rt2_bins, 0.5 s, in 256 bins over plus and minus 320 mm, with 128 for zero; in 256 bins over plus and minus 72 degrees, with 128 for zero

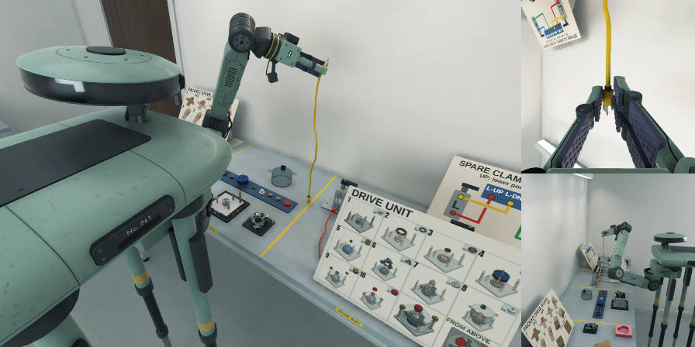R 627 -193 533, 66 -65 -37, 70 72 -2, 14. Base. Camera -143 -449 681, 72 42 -55, 51 -86 2

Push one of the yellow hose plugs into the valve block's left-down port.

0 114 104 88 144 157 125 241 128 128 128
